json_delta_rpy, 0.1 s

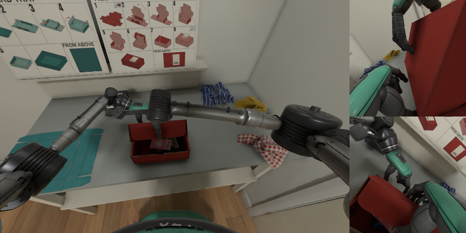R 415 60 948, -7 -1 -100, 99 11 -7, 65, tips 14 7 124, 21 87 125, 4 87 125, -12 87 122, -28 89 109. L 500 105 857, -22 -36 -91, -12 93 -34, 47, tips 15 -5 124, 15 -89 126, 6 -44 74, -10 -40 66, -21 -39 60. Base. Head 0 45. Camera 107 0 1363, 66 0 -75, 0 -100 0

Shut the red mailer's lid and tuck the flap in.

{"right": {"position": {"x": -3.4, "y": 0.4, "z": -5.6}, "rotation": {"roll": -0.1, "pitch": -2.1, "yaw": 0.0}, "grip": 0.52}}
